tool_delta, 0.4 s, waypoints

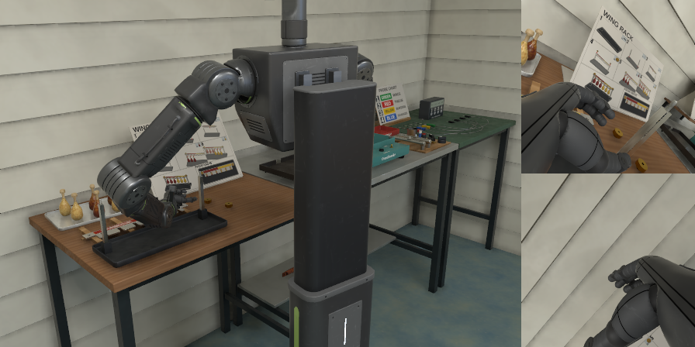R -60 186 1720, -97 -6 -22, -22 1 98, 81, tips 13 -10 103, 18 89 104, 3 90 105, -11 90 102, -24 88 86. L -243 573 1486, 71 18 68, 69 5 -72, 43, tips 13 -12 104, 20 -67 105, 5 -67 105, -8 -34 55, -18 -33 50. Base. Camera 1534, -1 32 95, 100 2 0

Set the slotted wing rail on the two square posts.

R500500500500500500500 L527458454497444500528t500514500i500487501m500486500r500500501l500500501 B500500500
